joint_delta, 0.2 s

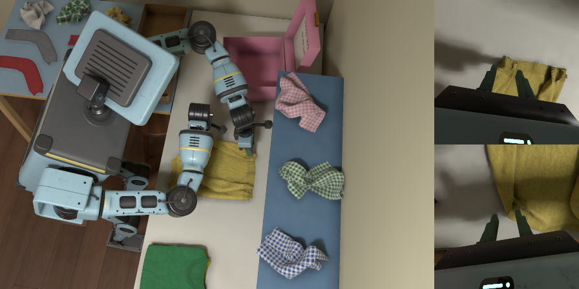R joints 102 -7 -80 88 71 -95 92, 403 144 844, 0 10 -99, 0 -99 -10, 36. L joints 128 27 -112 91 88 -63 64, 591 118 839, 21 -8 -97, -2 -100 8, 41. Torso joints 367. Base. Camera 578 -639 2399, -7 43 -90, 99 13 -1

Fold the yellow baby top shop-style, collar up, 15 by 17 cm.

R497499496495496503497500 L495500498500492505504500 B500500500
